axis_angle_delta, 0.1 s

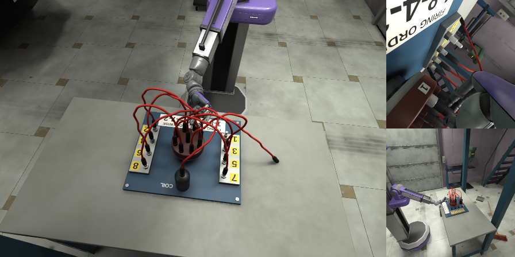R 765 -106 115, 94 -34 -2, 34 94 1, 8, tips 9 36 121, 22 60 122, 5 59 125, -8 29 64, -17 31 57. Base. Camera 1278 -67 823, -57 -5 -82, -12 99 2

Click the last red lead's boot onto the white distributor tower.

position: -0.1 0.1 0.5; rotation: -0.52 0.78 -0.35 0.8; gripper: 0.8; thumb: 0.0 0.0 0.0; index: 0.2 0.0 0.0; middle: 0.0 0.1 0.0; ring: -0.1 0.0 0.0; little: 0.0 0.0 0.1
base: 0.0 0.0 0.0
